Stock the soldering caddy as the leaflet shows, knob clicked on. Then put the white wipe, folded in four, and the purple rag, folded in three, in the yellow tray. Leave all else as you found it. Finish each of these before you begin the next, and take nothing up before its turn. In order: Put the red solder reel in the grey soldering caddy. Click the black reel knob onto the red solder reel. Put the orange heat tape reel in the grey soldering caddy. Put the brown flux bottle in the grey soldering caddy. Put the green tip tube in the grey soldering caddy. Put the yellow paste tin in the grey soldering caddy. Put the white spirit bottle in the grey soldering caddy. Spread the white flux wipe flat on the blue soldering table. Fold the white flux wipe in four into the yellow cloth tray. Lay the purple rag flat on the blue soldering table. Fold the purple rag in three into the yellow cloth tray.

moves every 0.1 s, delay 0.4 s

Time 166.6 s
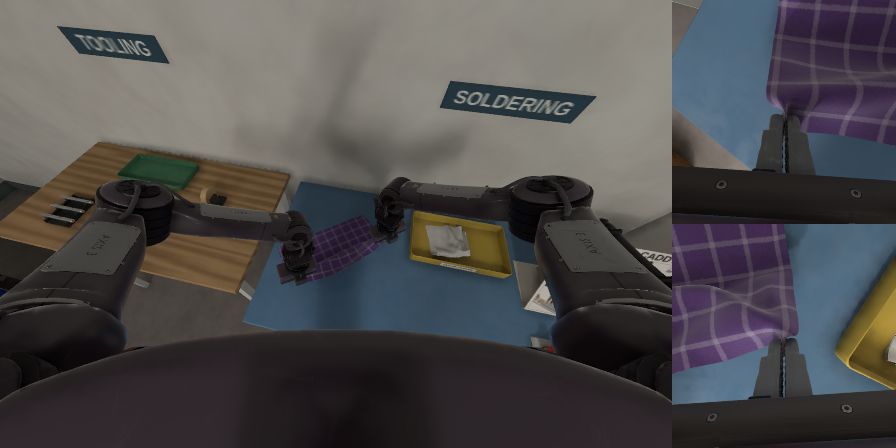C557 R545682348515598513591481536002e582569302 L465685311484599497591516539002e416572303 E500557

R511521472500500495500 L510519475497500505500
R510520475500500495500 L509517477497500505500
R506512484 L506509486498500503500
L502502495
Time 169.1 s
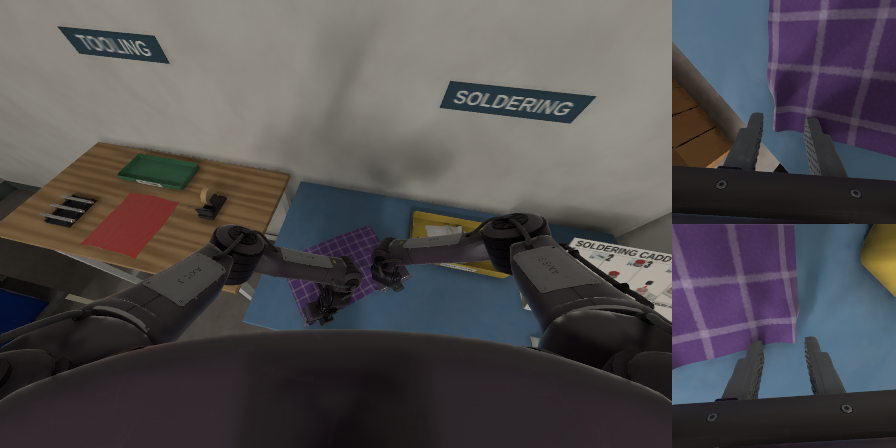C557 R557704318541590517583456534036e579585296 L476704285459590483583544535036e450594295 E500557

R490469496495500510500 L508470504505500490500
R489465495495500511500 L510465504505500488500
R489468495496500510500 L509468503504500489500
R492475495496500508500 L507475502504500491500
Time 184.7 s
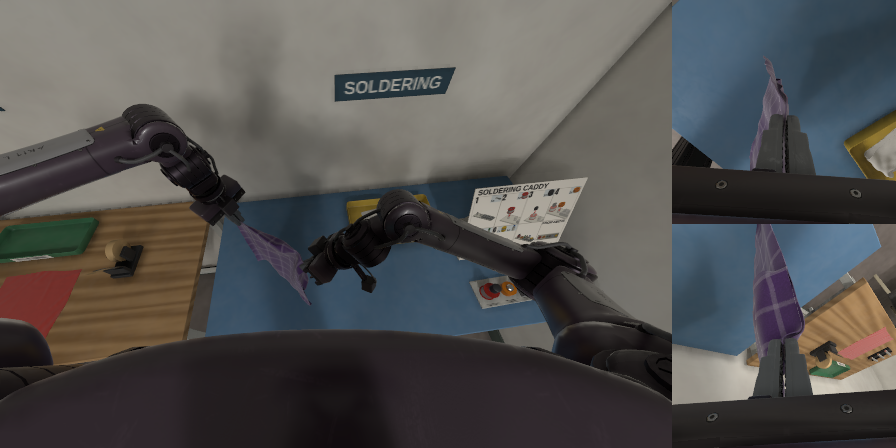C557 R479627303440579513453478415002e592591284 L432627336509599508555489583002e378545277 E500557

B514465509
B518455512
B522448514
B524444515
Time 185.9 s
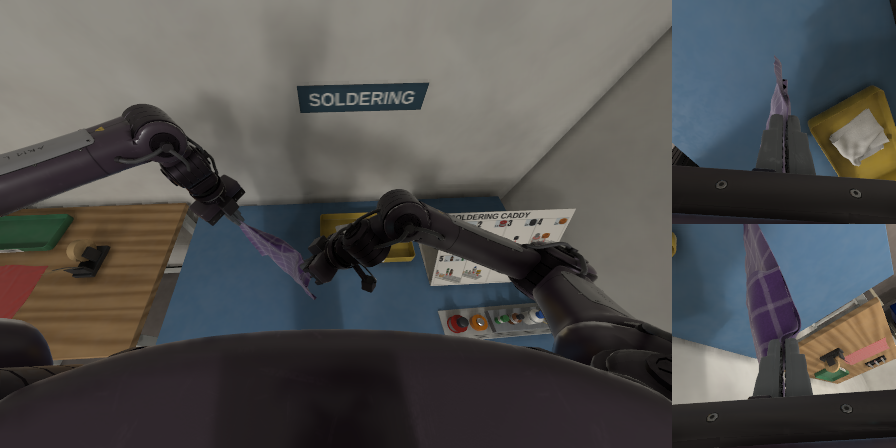C557 R479627304440579513452478415002e591591284 L432627336508599508555489583002e377545277 E500557

hold
hold
hold
hold
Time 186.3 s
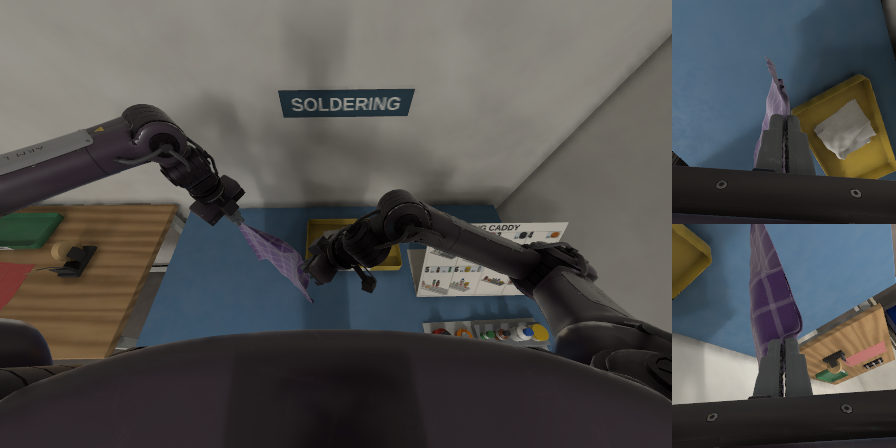C557 R478627303440579512453477415002e589591283 L431627336508599507555489583002e376545276 E500557

hold
L504499500
hold
hold
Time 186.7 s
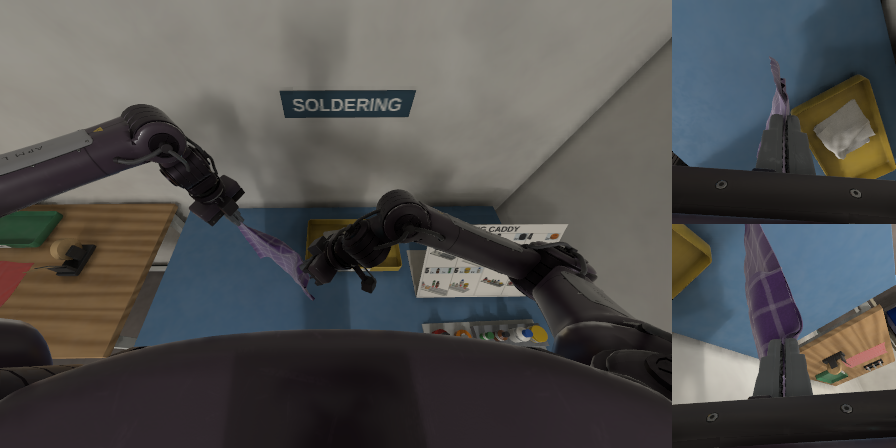C557 R479627303440579513453478415002e592591284 L432627336509599508555489583002e378545277 E500557

hold
hold
hold
hold
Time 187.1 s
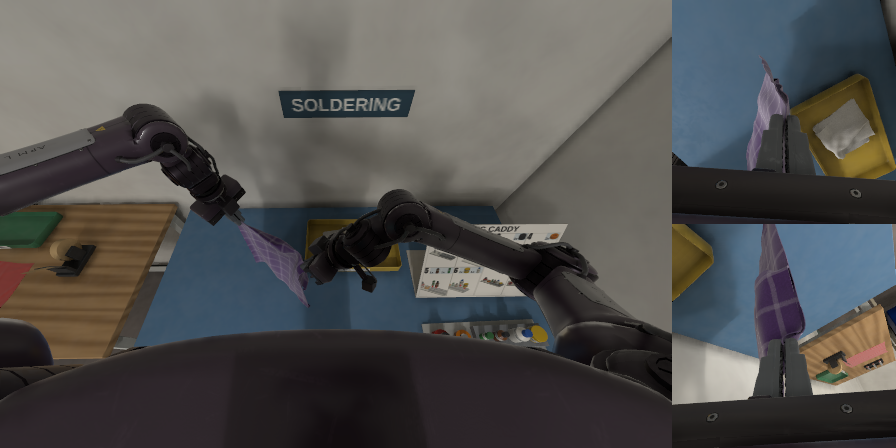C557 R479627304440579512453477415002e591591284 L432627336508599508555489583002e378545277 E500557

hold
hold
hold
hold
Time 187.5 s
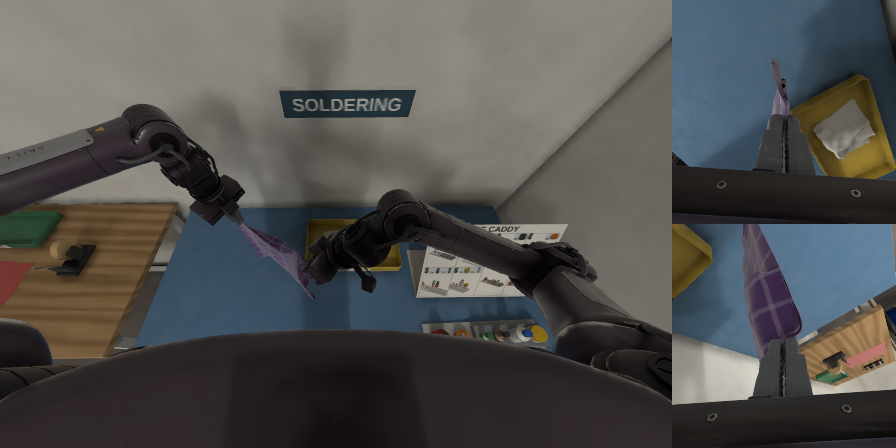C557 R479627304440579513452478415002e592591284 L432627336509599508555489583002e378545277 E500557

hold
hold
hold
hold
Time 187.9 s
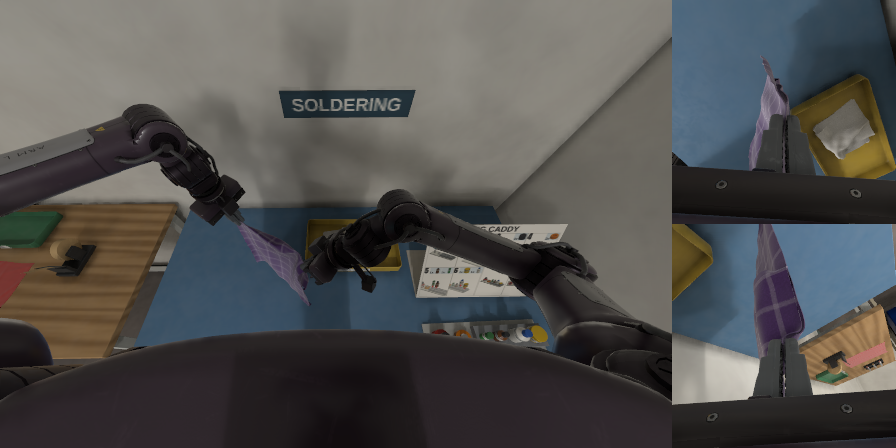C557 R479627304440579513453478415002e591591284 L432627336509599508555489583002e378545277 E500557

hold
R513498507504498496500 L512498499503497496500
R526499515508497491500 L522498500506493492500
R535501520510496489500 L528500501509491490500
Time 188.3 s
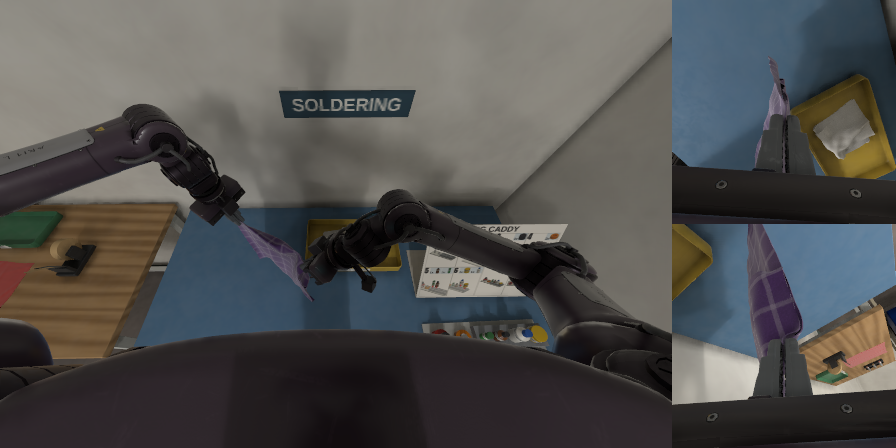C557 R479627304440579513453478415002e592591284 L432627336509599508555489583002e378545277 E500557

R538502522512495488500e517478504 L532501501510490489500
R538501524514494488500e520473503 L533501501511490489500
R537500524515494489500e520478497 L532500502511490489500
R536500523515494490500 L531500501511489489500
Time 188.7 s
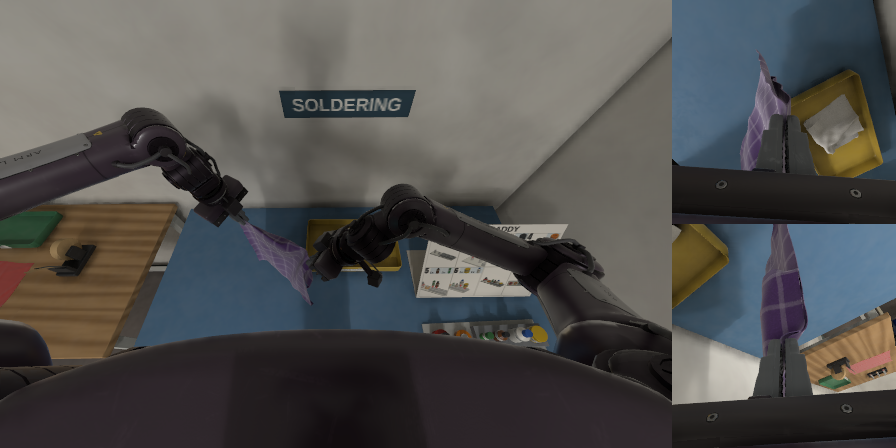C557 R484627307445582516453486413002e593588285 L436627337514598512550482585002e377546275 E500557

R536500523516494491500 L530500501512489490500
R536500523517494493500e525494473 L529500501512489491500
R534500523517493494500 L529500502512489491500
R533499523517493495500 L529500502513488492500
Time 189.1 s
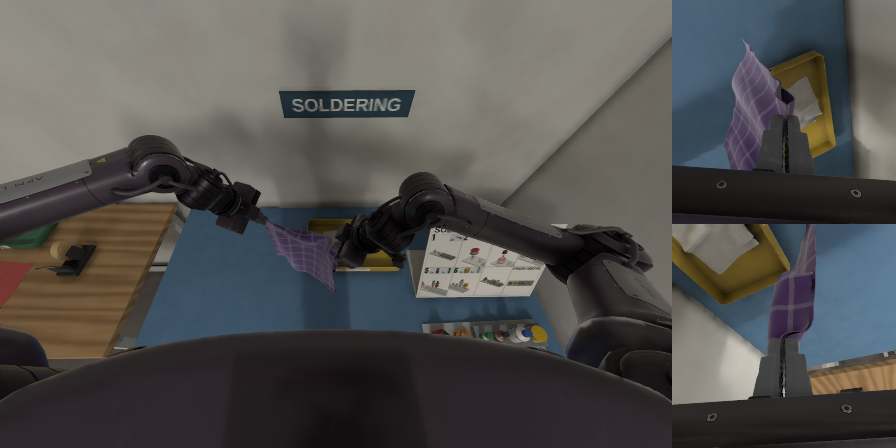C557 R500628318458586529461511409002e602579285 L450628338526592530532462587002e375549271 E500557

R532499522517493496500 L528501502512488492500
R532499522517493497500 L527504501510489494500e511515516
R530502521515493496500 L523509501507489496500e516516521
R521515514506495494500 L514520501499492501500e518515524
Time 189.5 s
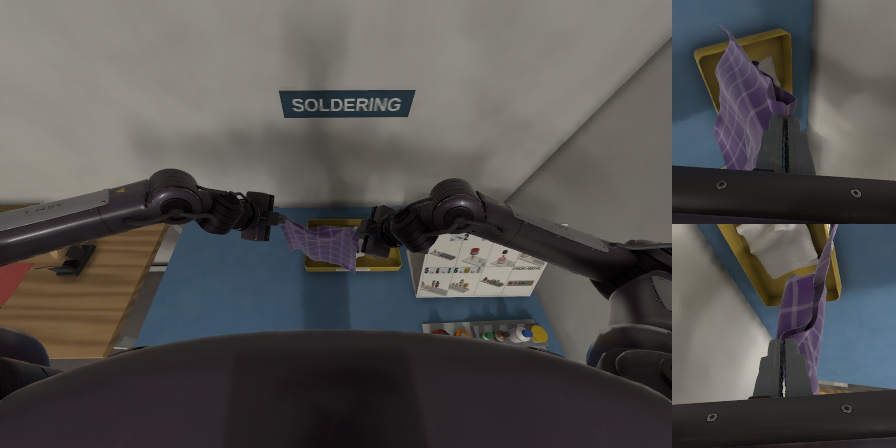C557 R515628328464582545473537411002e612575274 L462628339532580550511444582002e375553271 E500557

R510528507496498492500 L504530502491497505500e520512524
R502529509492500492500 L499528510489499506500
R499525515491500493500 L498523516490499505500
R499521518491500493500 L498520518491500504500
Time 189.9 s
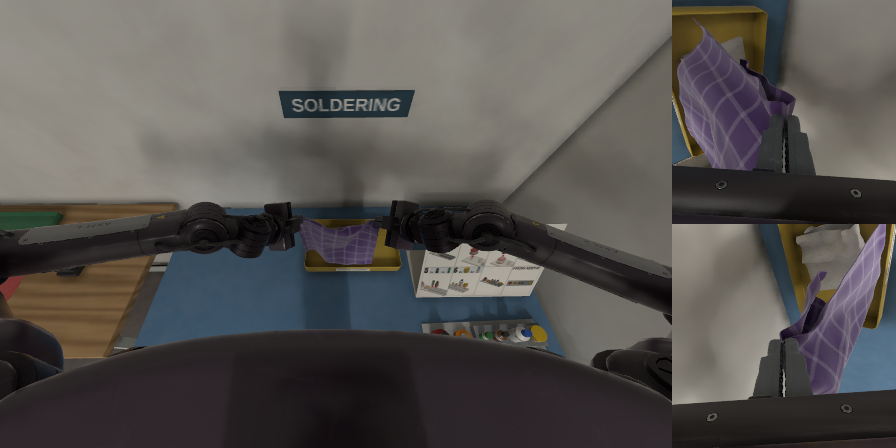C557 R529629338464572560485559420002e622568261 L474630340528569566491433574002e379560278 E500557

R500519519493500494500 L498519519492500504500
R500518520493500494500 L499518520492500504500
R500518521493500494500 L500517520492500504500
R500518522493500494500 L499517521493500505500
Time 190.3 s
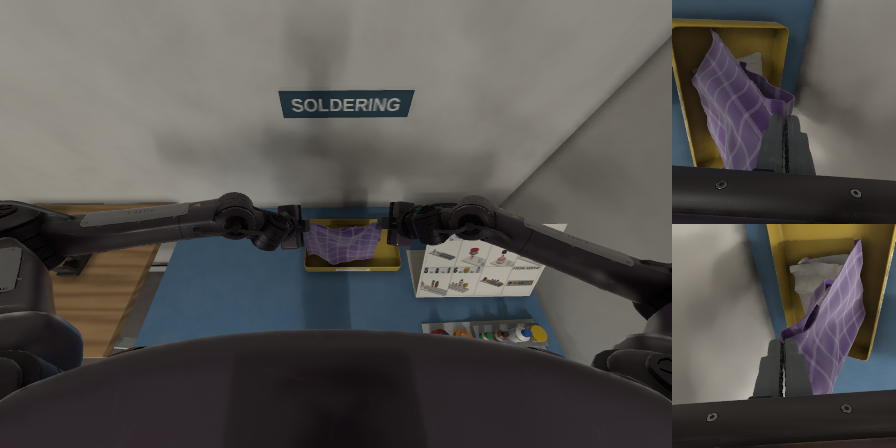C557 R532641344471580552492552415002e617574267 L475642344520580557493443582002e388564287 E500557

R500519522493500494500 L498518521493500505500
R500519522493500495500 L499519521492500504500e529502518
R500519521493501495500 L499518521492499504500
R501518521494501494500 L499517521493499504500
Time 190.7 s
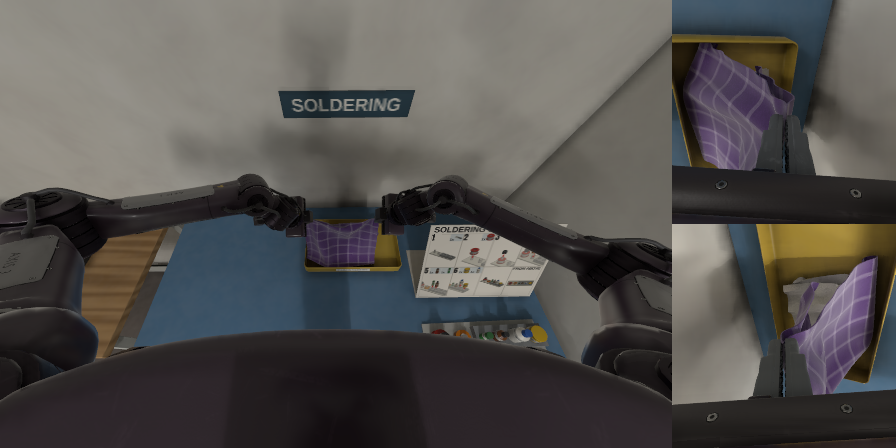C557 R532650353479588542497543410002e607578278 L475651354515587547496453588002e396567294 E500557

R501518521494500494500 L499518520492499504500
R500518521493501494500 L499518520492499504500
R500517521493501495500 L499517520493499504500
R500516519494501495500 L498516519493499504500
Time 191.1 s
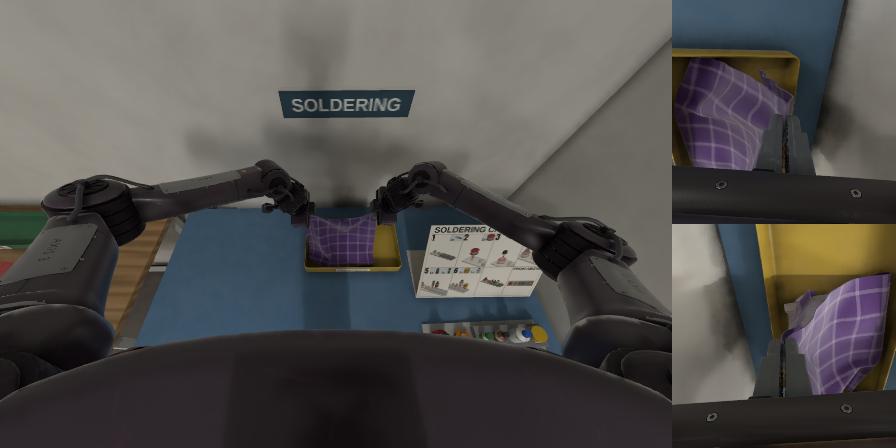C557 R532659363486594532499533405002e595581288 L474659363509593536499464593002e408568301 E500557

R501514517494501495500 L498515516494499504500
R501509511496501497500 L499509510496500503500
hold
hold
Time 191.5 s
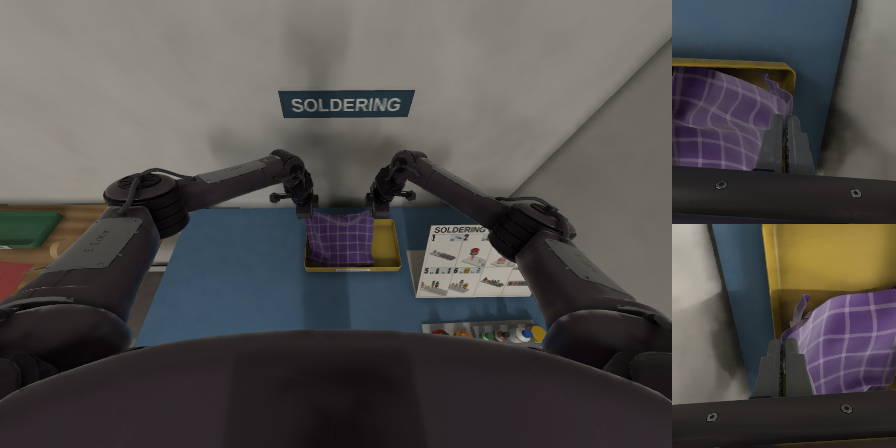C557 R532667373494597522501522402002e579580298 L474668373503597524500476597002e424571306 E500557

L499497497
hold
hold
hold
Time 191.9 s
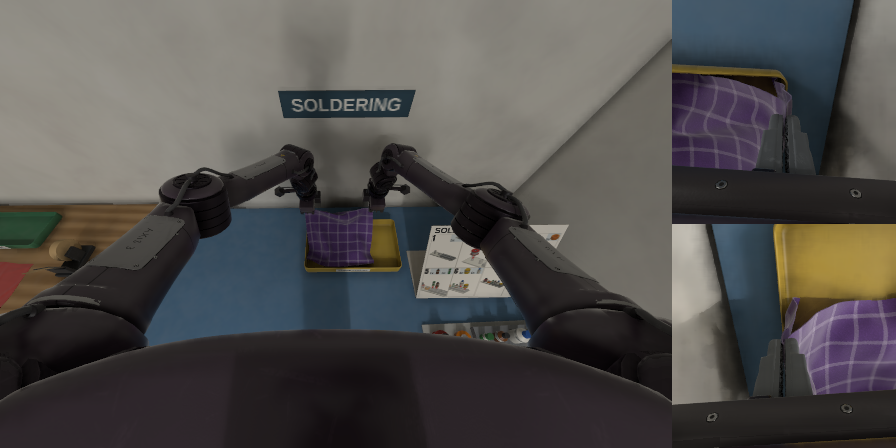C557 R532672378498599516501516401002e564578302 L474673378499598518500482598002e440572307 E500557

hold
R499498498 L498499497
hold
hold
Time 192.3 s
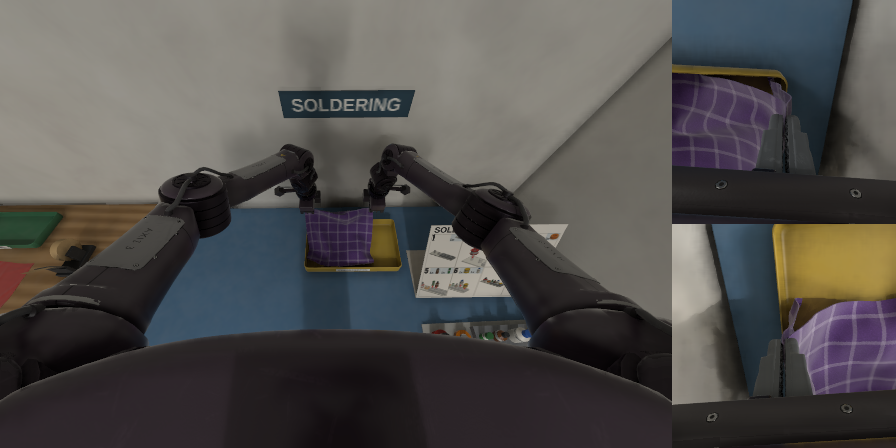C557 R533672379498599516500516401002e565578303 L474672379499598518500482598002e440572307 E500557

hold
hold
hold
hold
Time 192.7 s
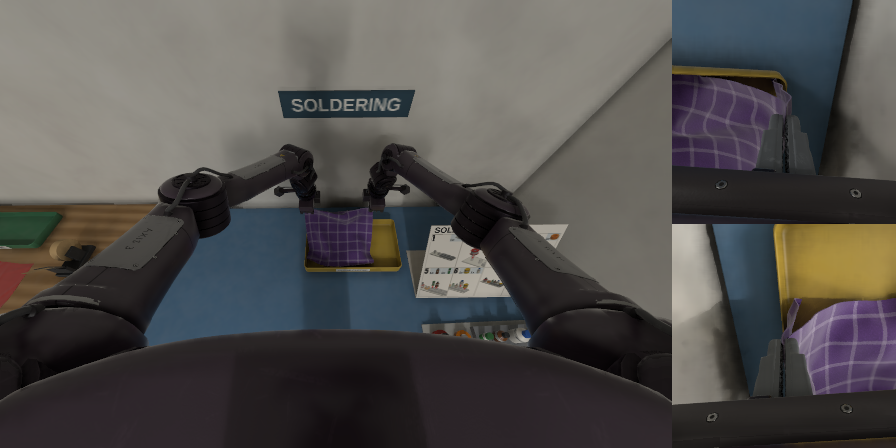C557 R532672379498599516500516401002e564578303 L473672378499598518500482598002e439572307 E500557

hold
hold
hold
hold
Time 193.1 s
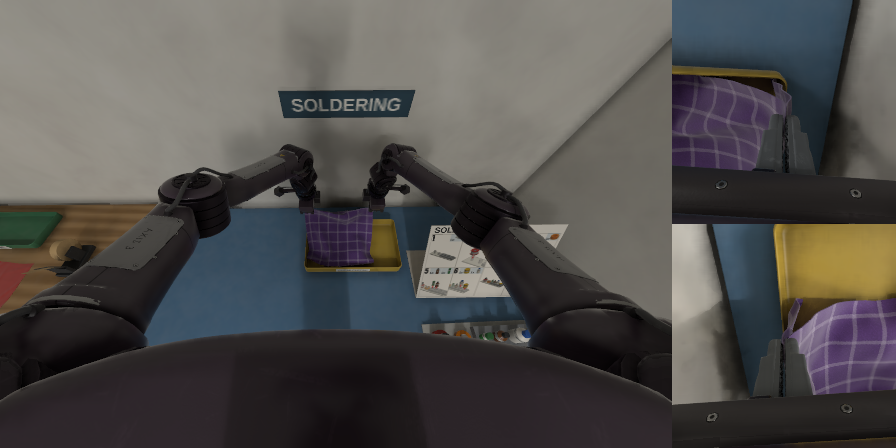C557 R532672379498599516500516401002e564578303 L474672378499598518500482598002e439572307 E500557

hold
R502504487498500498500 L500504486498500501500
R503510476496500497500 L502510476495500502500
R504514471495500496500 L503513471494499503500e511505498
R504513470495500496500 L503512470494499503500
R504514470495500496500 L502513471494500503500
R504514472495501496500 L501514471494500503500
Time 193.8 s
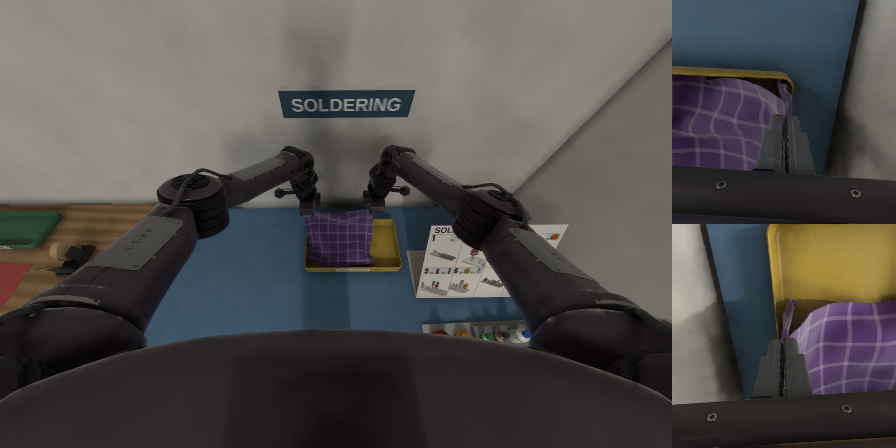C557 R533673375500599514501514401002e565579303 L474674375498599516500484599002e439573307 E500557

R503515473496501497500 L502515473495500503500
R502516474496500498500 L501516474496500502500
R502517475497500498500 L500516477497499501500
R501516478498500498500 L500515479498499501500
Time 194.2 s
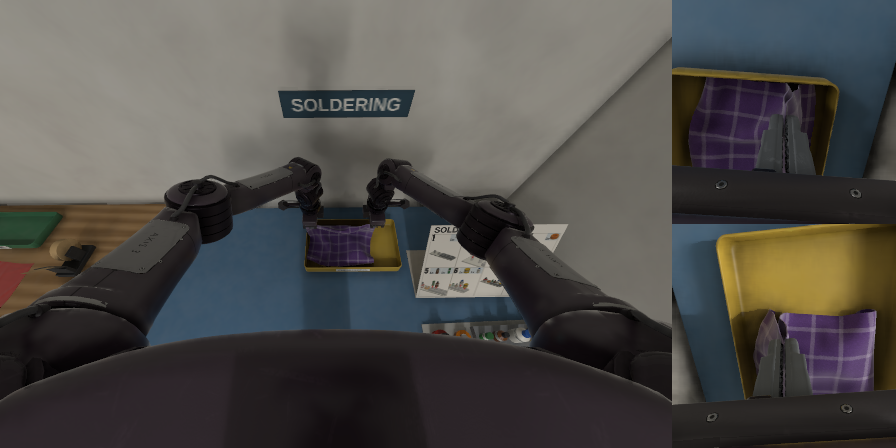C557 R534680364506600507501507400002e568583300 L475680364493600507500493600002e440575306 E500557

R501516480 L500516480
R501517481 L500517481
R500518481 L499518482499500500500
R500518482499500500500 L499517482
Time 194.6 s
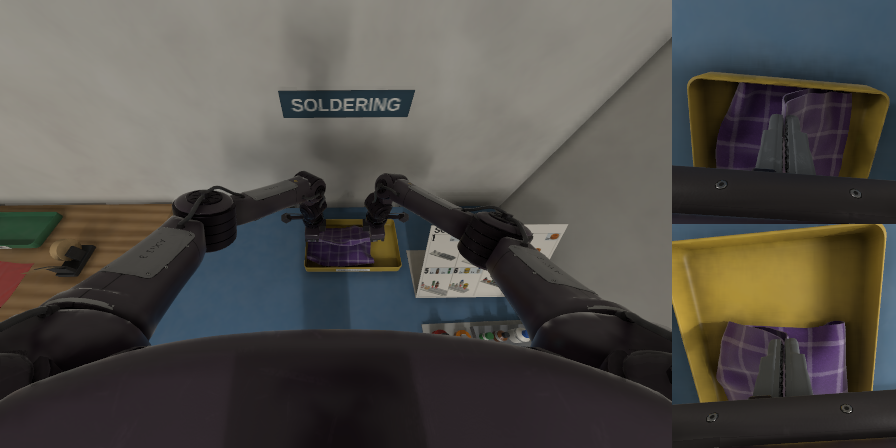C557 R535687353510600502501502400002e569587297 L476688354490600501499498600002e441579304 E500557

R500518483e496505497 L500517482
R500516483500500499524 L499516483500500501524
R500509490 L500509490
L500502495
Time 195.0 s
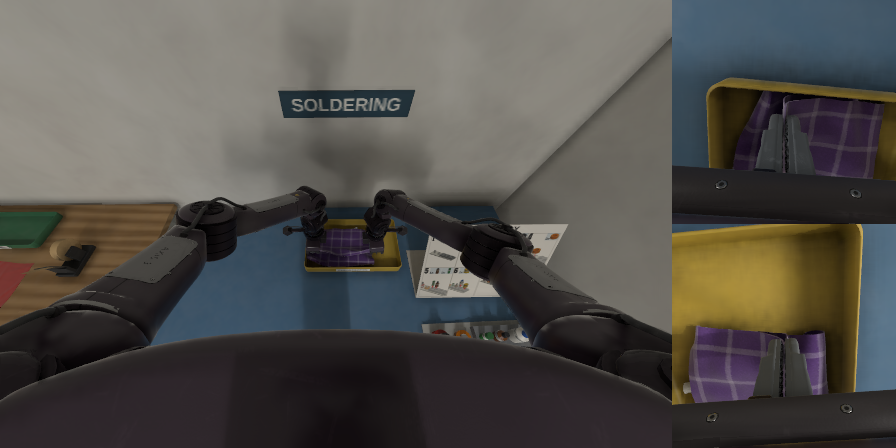C557 R535696346510599501501501400002e571591294 L476696346490599500499500600002e440584302 E500557

hold
L499499499
hold
hold
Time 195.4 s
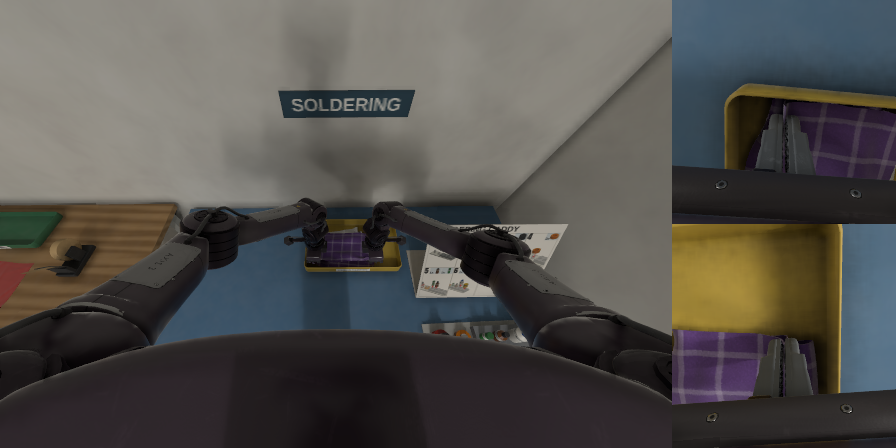C557 R536701341511599501501501400003e571594292 L476701341489599500499500600002e440587300 E500557

hold
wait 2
L499498499
hold
hold
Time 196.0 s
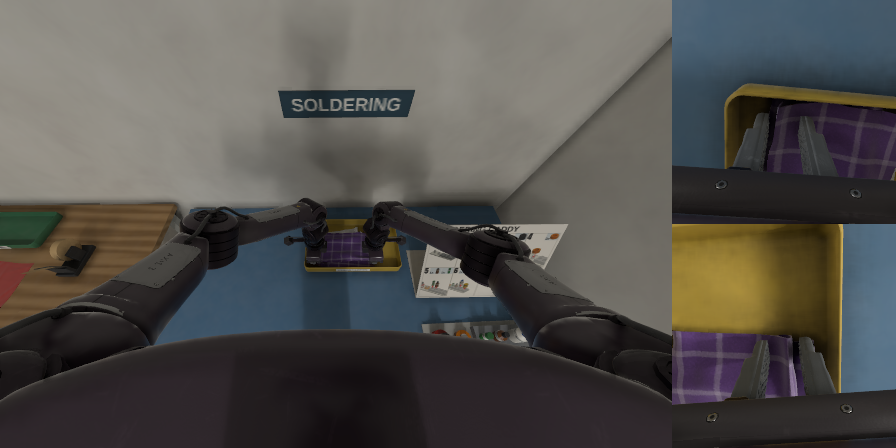C557 R536701341511599501501501400026e571594292 L476701341489599500499500600026e440588300 E500557

hold
R499482498502500502500 L500482499502500499500
R499463498503500503500 L500464499504501497500
R500452497505500503500 L499453497506501497500e461476508
R499451491505500504540 L500451490506500497540
R499460476505499505540 L500459476506500496540
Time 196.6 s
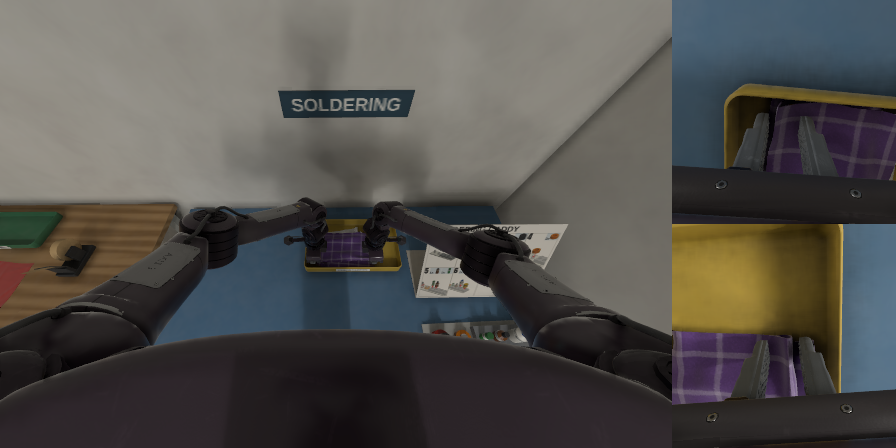C557 R536701341511599501501501400026e571594292 L476701341489599500499500600026e440587300 E500557

R500471461505499506540 L500471461506501495540
R500480451505500506540 L500481451506501495540
R499484448505500505540 L500485448505500495540
R499487447505499505540 L500487448505500495540e475499485
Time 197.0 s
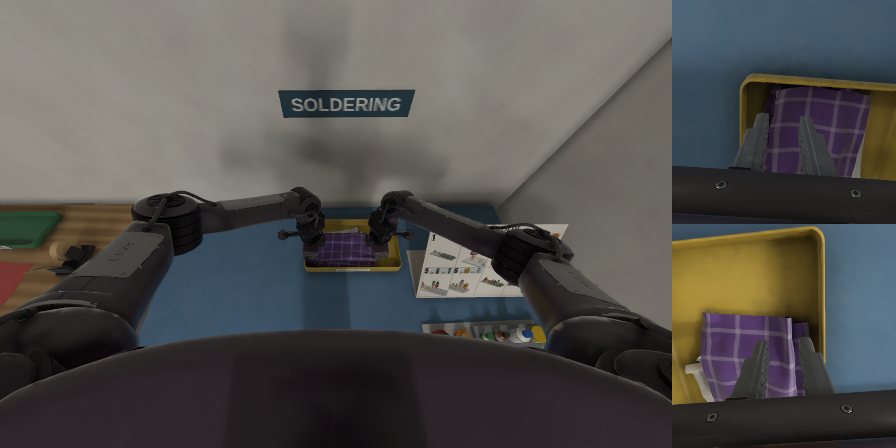C557 R535683339506600507500507400026e586589289 L476683340493599508500492600026e423578302 E500557

R499487449504499506540 L500487449505500495540
R499488454504500505540 L500488454504500496538
R499490462503500504534 L500490462504500497500
R500494478502500503500 L500495477
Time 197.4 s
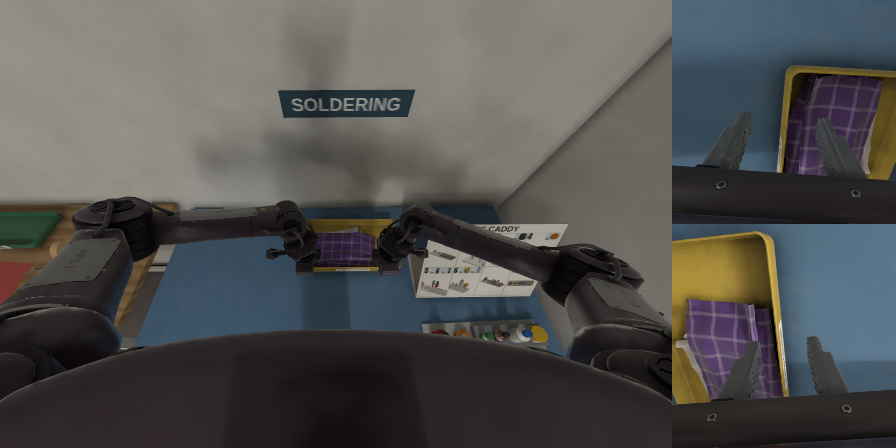C557 R535673320497599516500516401048e602587277 L476673321501598517500483598065e407577297 E500557

R500498493
hold
hold
hold
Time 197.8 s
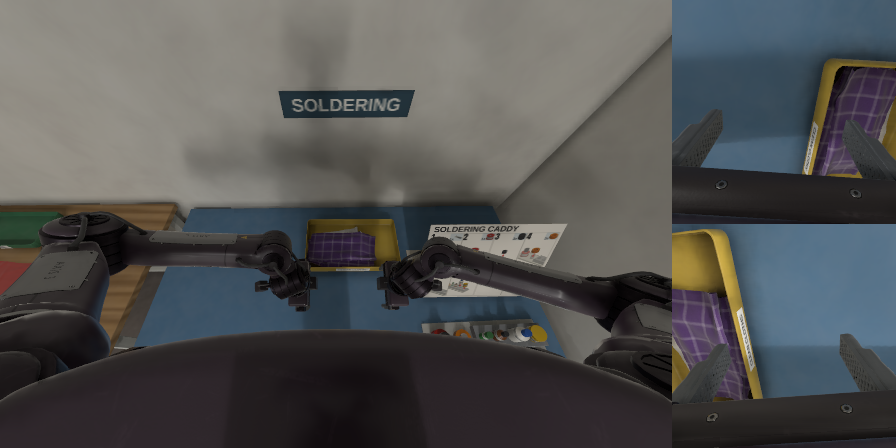C557 R535668301490597522499522402105e613583265 L476668302507597524498476597110e399578291 E500557

hold
L500499497
R500500498
L500500499
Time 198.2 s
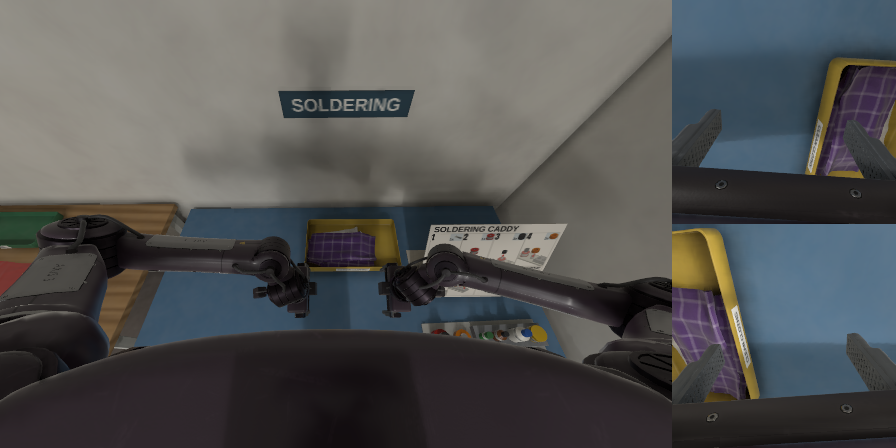C557 R535668300489597522499522403110e614582263 L476668300507597525498475597110e398578290 E500557

hold
hold
hold
hold
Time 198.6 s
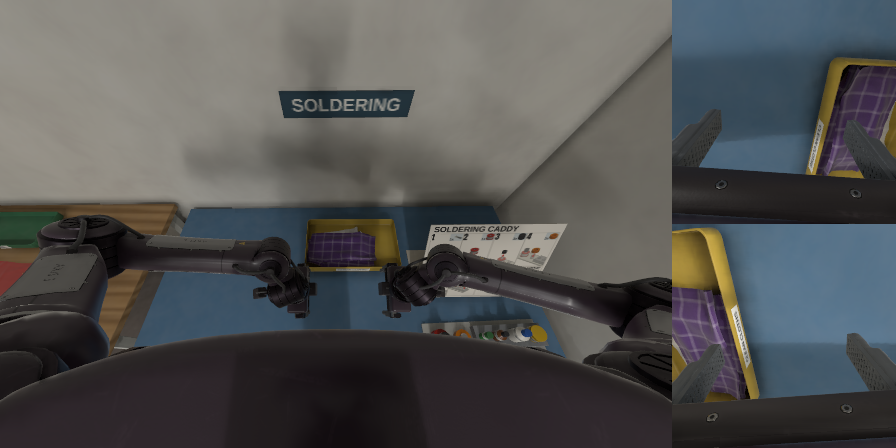C557 R535668299489597522499522403110e614582263 L476668300507597525498475597110e398578291 E500557

hold
hold
hold
hold
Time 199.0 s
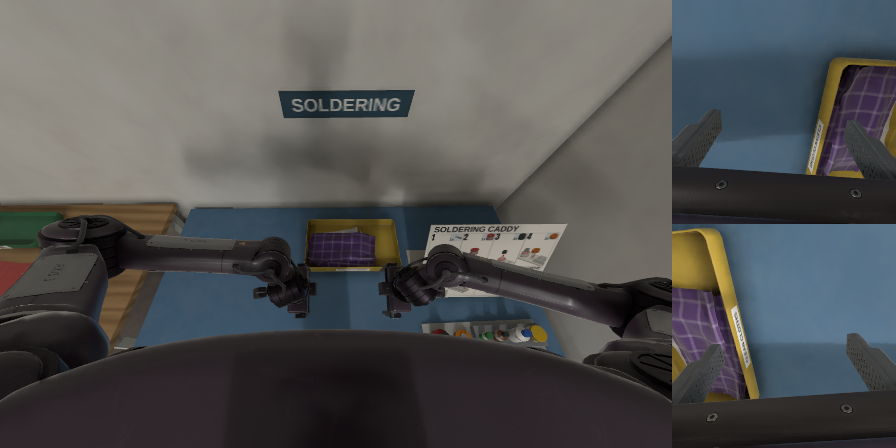C557 R535668299489597522499522403110e615582263 L476668300507597525498475597110e398578291 E500557

hold
hold
hold
hold
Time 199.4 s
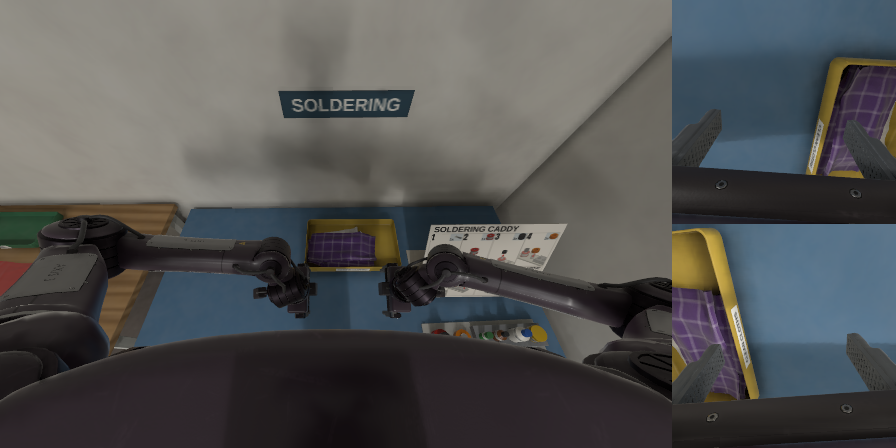C557 R535668299489597522499522403110e615582263 L476668300507597525498475597110e398578291 E500557

hold
hold
hold
hold
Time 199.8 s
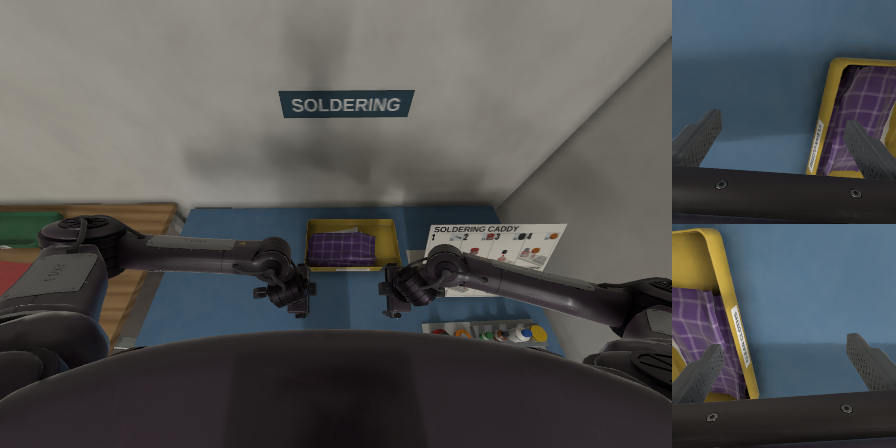C557 R535668299489597522499522403110e615582263 L476668300507597525498475597110e398578291 E500557

done
